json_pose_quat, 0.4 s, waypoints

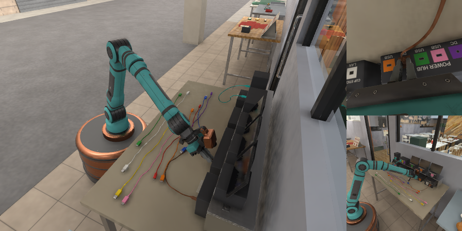R 809 -501 46, 72 -16 -68, 22 98 0, 11. Camera 773 -1183 783, -17 79 -60, 98 22 1
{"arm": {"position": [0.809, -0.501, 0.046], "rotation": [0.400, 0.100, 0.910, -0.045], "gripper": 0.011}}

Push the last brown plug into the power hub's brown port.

{"arm": {"position": [0.807, -0.500, 0.046], "gripper": 0.027}}
